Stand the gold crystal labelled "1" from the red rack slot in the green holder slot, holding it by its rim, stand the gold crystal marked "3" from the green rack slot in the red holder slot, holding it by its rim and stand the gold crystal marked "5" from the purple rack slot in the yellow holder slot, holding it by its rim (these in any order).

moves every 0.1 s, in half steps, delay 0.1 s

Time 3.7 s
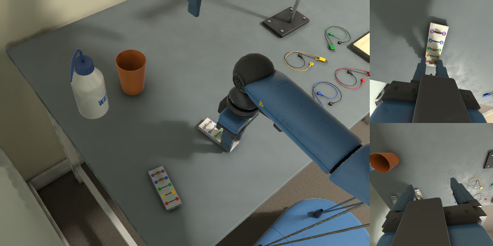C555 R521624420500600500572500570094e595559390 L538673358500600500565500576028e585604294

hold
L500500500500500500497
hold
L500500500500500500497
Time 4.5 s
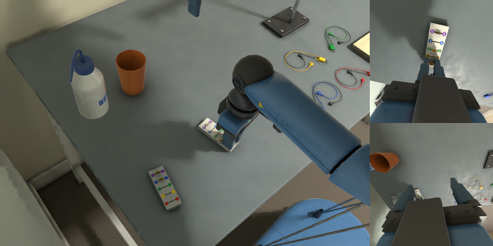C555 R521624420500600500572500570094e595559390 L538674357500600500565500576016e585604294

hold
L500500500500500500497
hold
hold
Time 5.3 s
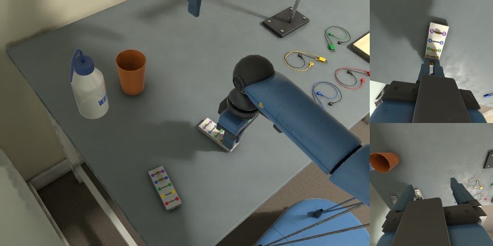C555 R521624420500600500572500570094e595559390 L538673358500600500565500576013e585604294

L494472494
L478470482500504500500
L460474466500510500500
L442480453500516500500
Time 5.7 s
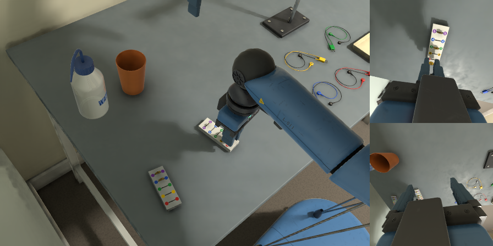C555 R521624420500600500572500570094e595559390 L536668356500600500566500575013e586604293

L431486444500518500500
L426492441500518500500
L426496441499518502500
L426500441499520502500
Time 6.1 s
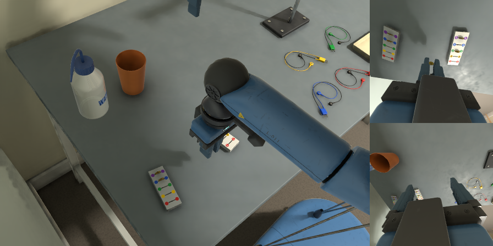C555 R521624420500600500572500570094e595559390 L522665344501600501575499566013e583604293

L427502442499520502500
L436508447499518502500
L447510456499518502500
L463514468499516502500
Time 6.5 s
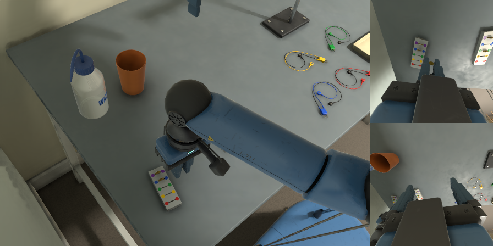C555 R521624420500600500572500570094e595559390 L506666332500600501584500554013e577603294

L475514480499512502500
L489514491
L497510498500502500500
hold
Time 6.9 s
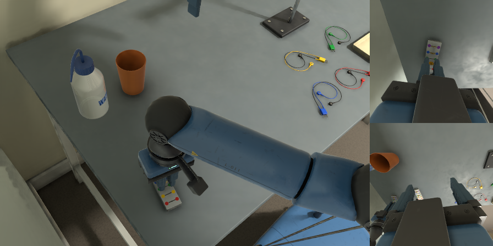C555 R521624420500600500572500570094e595559390 L500669327500600500588500547013e573602294

hold
hold
hold
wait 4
L500508500
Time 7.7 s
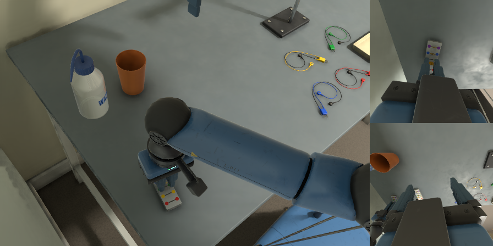C555 R521624420500600500572500570094e595559390 L500669327500600500589500546013e573602294

L500514500
L500512500
L500508500
hold
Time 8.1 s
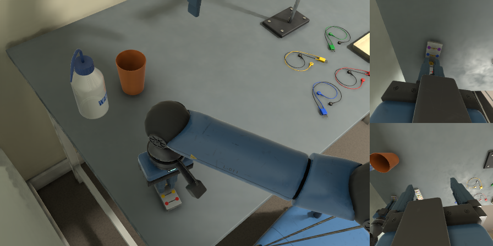C555 R521624420500600500572500570094e595559390 L500672327500600500589500546013e573602294

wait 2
L501500498
L501504498
L500504500
L499504502
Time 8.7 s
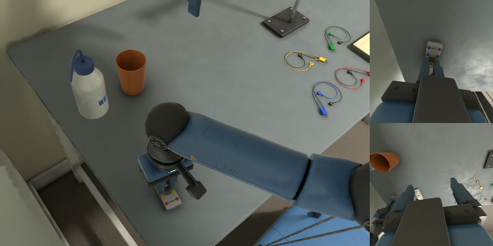C555 R521624420500600500572500570094e595559390 L500673327500600500589500546013e573602294

hold
L502502501
hold
hold
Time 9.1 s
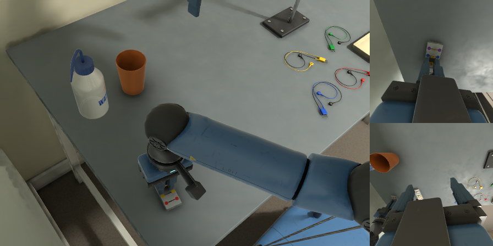C555 R521624420500600500572500570094e595559390 L500673327500600500589500546013e572602295

hold
hold
hold
hold
L501500498500500500507
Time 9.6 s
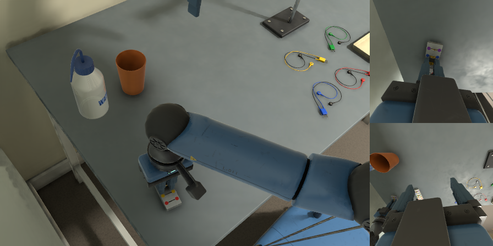C555 R521624420500600500572500570094e595559390 L500673327500600500589500546013e572602295

hold
hold
L500500500
hold
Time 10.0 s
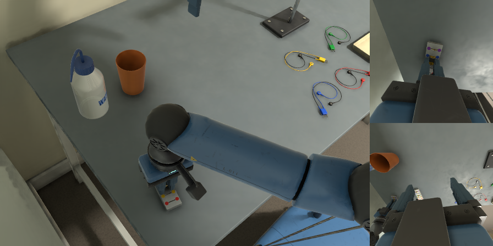C555 R521624420500600500572500570094e595559390 L500673327500600500589500546016e573602294

hold
hold
hold
L500494500
L500490500
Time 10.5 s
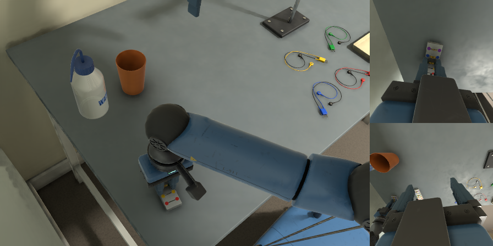C555 R521624420500600500572500570094e595559390 L500673327500600500589500546020e573602294

L502482501
L506472506
L520472521500496500500
L535478540500490500500
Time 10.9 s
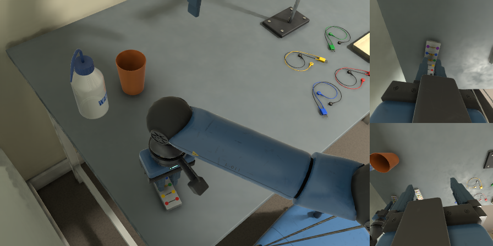C555 R521624420500600500572500570094e595559390 L501669328500600500588500547020e573602294

L548486557498484499500
L557490567500482500500
L561494569500482500500
L559496568501482498500
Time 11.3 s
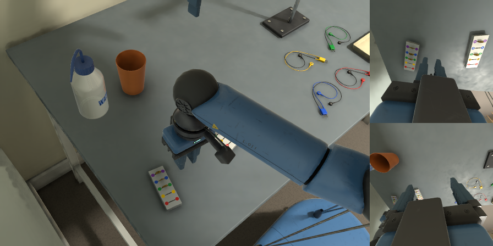C555 R521624420500600500572500570094e595559390 L512666341499600500582501557020e577603295

L559500568501482498500
L559502568500482500500
L553506560500482500500
L544508550503482499500
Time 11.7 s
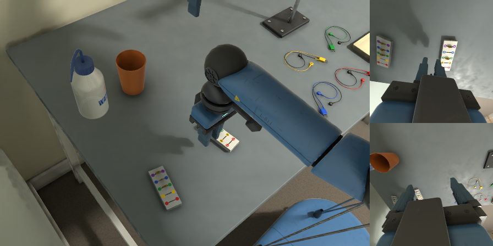C555 R521624420500600500572500570094e595559390 L525666356499600499574501568020e580603298

L531510537503484499500
L521512524501488498500
L512512512
L502510504500498500500
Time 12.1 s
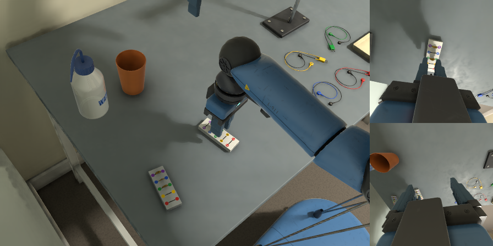C555 R521624420500600500572500570094e595559390 L532669363500600500566500575020e580603300

hold
hold
hold
hold
L500506500
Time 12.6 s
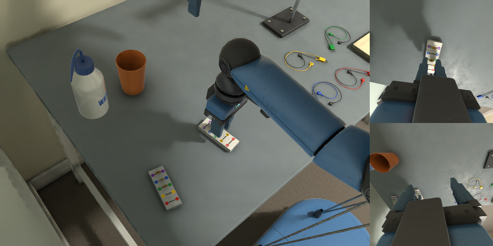C555 R521624420500600500572500570094e595559390 L532670363500600500566500575020e580603300

L500512500
L500514500
L500514500
L500510500
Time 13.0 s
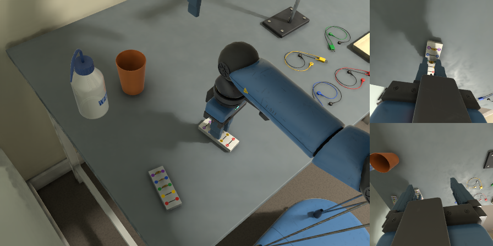C555 R521624420500600500572500570094e595559390 L532672363500600500566500575020e580603301

L500506500
hold
hold
L501500498500500500497
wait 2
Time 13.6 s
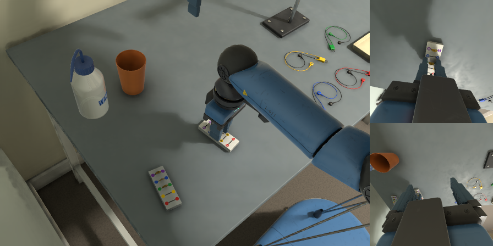C555 R521624420500600500572500570094e595559390 L532674363500600500566500575020e580603301

L502500501
hold
L500500500500500500497
hold
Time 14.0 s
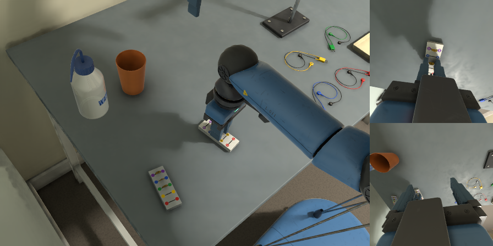C555 R521624420500600500572500570094e595559390 L532674363500600500566500575014e580603301

hold
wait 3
L500500500500500500497
hold
hold
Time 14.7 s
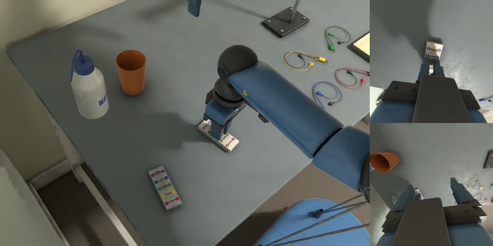C555 R521624420500600500572500570094e595559390 L532674363500600500566500575014e580603301

hold
hold
hold
hold
hold
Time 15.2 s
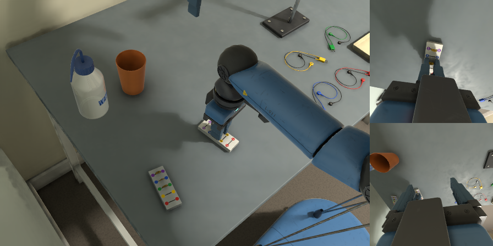C555 R521624420500600500572500570094e595559390 L532674363500600500566500575013e580603301

hold
L500496500
L500490500
L499478497
L496470491
L484470472500504500500
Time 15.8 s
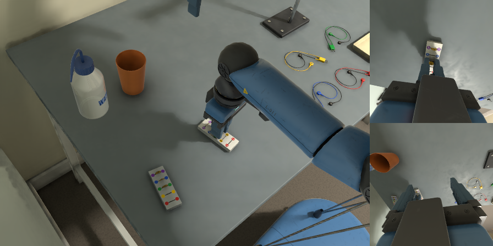C555 R521624420500600500572500570094e595559390 L531671363500600500566500575013e580603300

L471476452500510500500
L459482433500514500500
L451486419500518500500
L448492415500518500500
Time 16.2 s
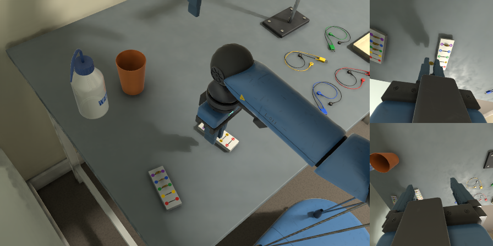C555 R521624420500600500572500570094e595559390 L526666353500600500570500571013e581603296

L448496415500518500500
L448500415499520502500
L448502415499520502500
L454506425499518502500
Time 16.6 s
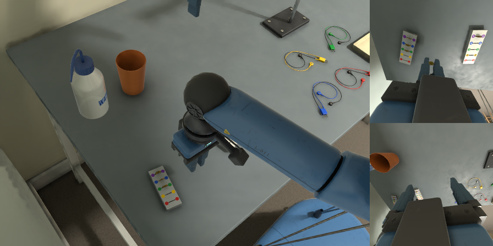C555 R521624420500600500572500570094e595559390 L514665335500600501580499560013e582604292

L463510438499518502500
L471514455497516501500
L481516470497512501500
L490514485
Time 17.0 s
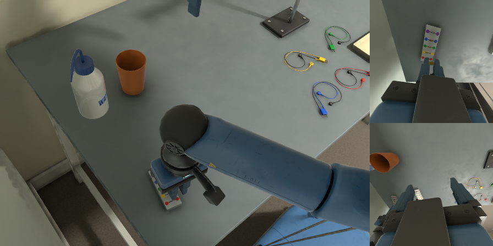C555 R521624420500600500572500570094e595559390 L506667321500600500587500549013e580604291

L498510496500502500500
L500504500
hold
hold
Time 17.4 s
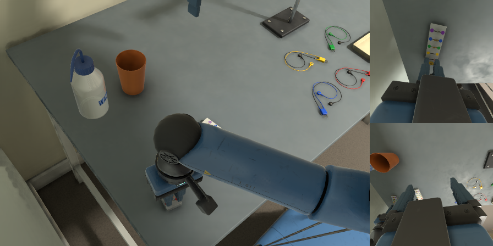C555 R521624420500600500572500570094e595559390 L504669319500600500589500546013e579604291

hold
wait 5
L500508500
L500514500
L500512500
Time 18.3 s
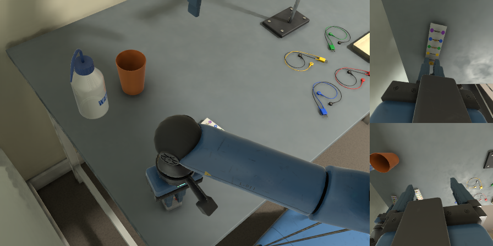C555 R521624420500600500572500570094e595559390 L504671319500600500589500546013e579604291

L500508500
hold
hold
hold
L502502501
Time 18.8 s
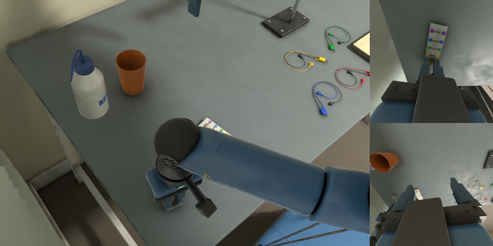C555 R521624420500600500572500570094e595559390 L504672319500600500589500546013e579604291

L502504501
L500504500
L500504500
L500504500
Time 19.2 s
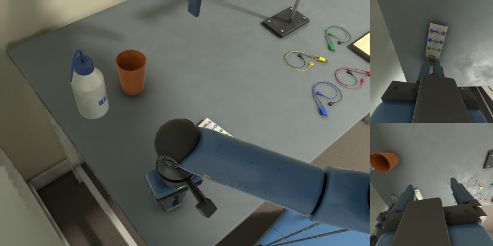C555 R521624420500600500572500570094e595559390 L504673319500600500589500546013e579603291

hold
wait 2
L500500500500500500506
hold
hold
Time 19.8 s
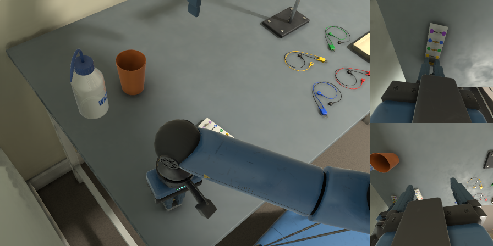C555 R521624420500600500572500570094e595559390 L504673319500600500589500546013e578603291

hold
hold
hold
L500494500
L500488500
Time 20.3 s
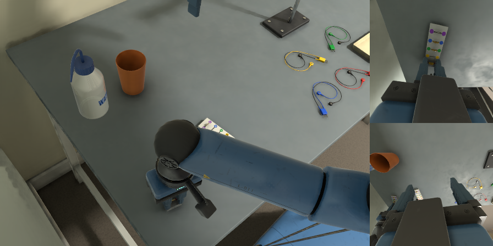C555 R521624420500600500572500570094e595559390 L504674319500600500589500546019e578603291

L503480502
L505472510
L514474532500496500500
L523480556500490500500
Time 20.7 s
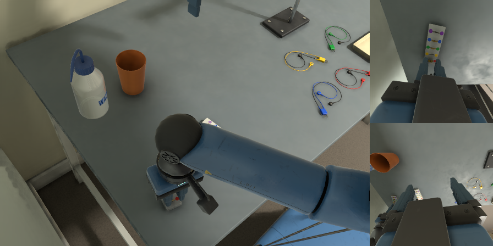C555 R521624420500600500572500570094e595559390 L505669320500600500589500546019e579604291

L531486577500486500500
L537488590500482500500
L538494595500480500500
L538496595501480498500
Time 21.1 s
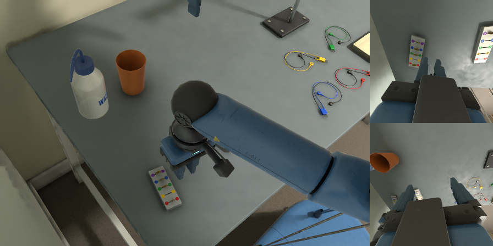C555 R521624420500600500572500570094e595559390 L511666336500600500584501555019e579603294

L538500595503482499500
L538502593502482501500
L532504582500480500500
L528506570501482498500
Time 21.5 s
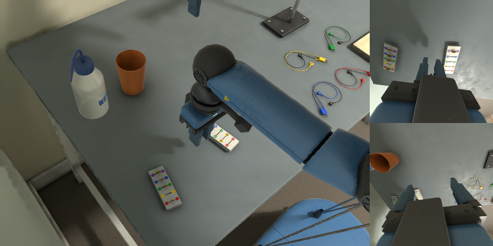C555 R521624420500600500572500570094e595559390 L520666357499600500575501566019e577602300

L520510552501486498500
L513512533503488499500
L506512518
L504510505500498500500
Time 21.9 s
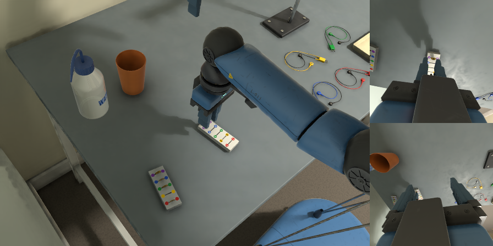C555 R521624420500600500572500570094e595559390 L524668369500600500566500575019e574601307

hold
hold
hold
L500506500
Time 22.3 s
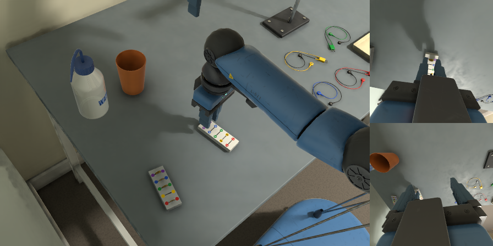C555 R521624420500600500572500570094e595559390 L525669369500600500565500576019e574600307

L500514500
L498516499
L498514499
L500508500
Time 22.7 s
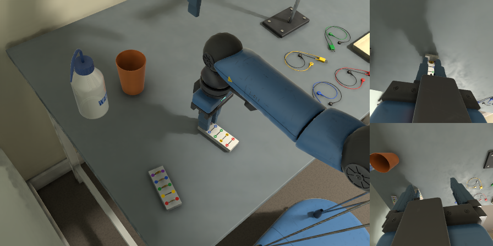C555 R521624420500600500572500570094e595559390 L525672369500600500565500576019e574600308

L502506501
hold
L500500500
L500498500500500500497
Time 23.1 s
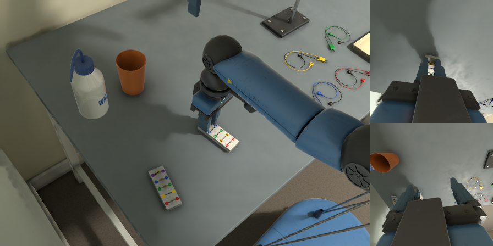C555 R521624420500600500572500570094e595559390 L525674369500600500565500576019e574600308

hold
L500500500
L500500500502500501497
L501500498
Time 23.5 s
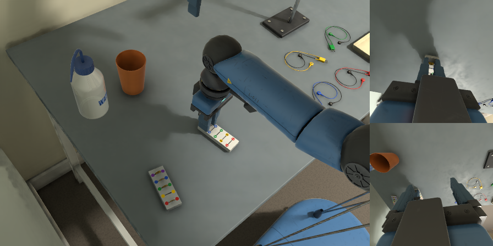C555 R521624420500600500572500570094e595559390 L525674369500600500565500576014e574600308

L501500498500500500497
hold
hold
hold
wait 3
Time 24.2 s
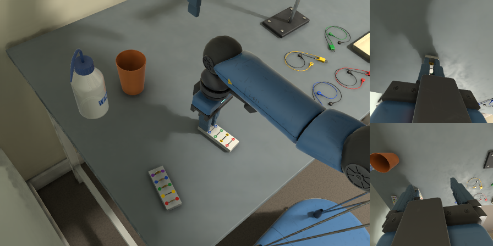C555 R521624420500600500572500570094e595559390 L525674369500600500565500576013e574600308

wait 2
L500496500
L500490500
L499480497
L496470491
L487470471500504500500
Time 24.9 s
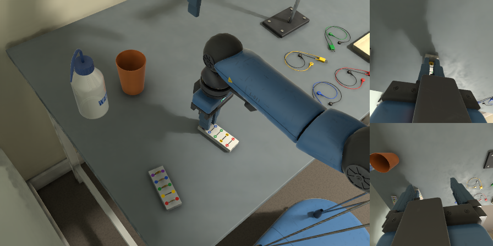C555 R521624420500600500572500570094e595559390 L525671369500600500565500576013e574600307

L477476449500510500500
L466482428500514500500
L459486417500518500500
L458490411498520499500
